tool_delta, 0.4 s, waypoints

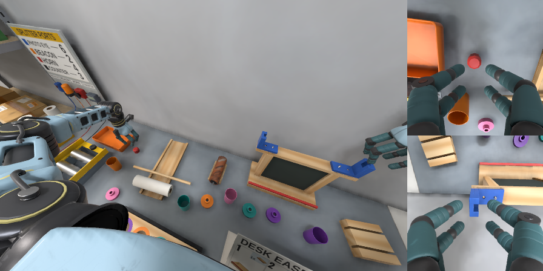R 540 354 225, 2 100 1, -93 1 35, 34, tips 18 -25 131, 19 25 131, -19 24 131, -19 -25 131. L -410 587 485, 0 100 0, 96 0 -29, 28, tips 18 22 131, 19 -22 131, -19 -22 131, -19 22 131. Base. Head 22 48. Camera 690, 0 74 67, 100 0 0

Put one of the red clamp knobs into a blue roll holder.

R500500500500500500495t500502500i500496499m500497500r500504499 L501500515500500500501t500500500i500499500m500500500r500500500 B500500500 E502500
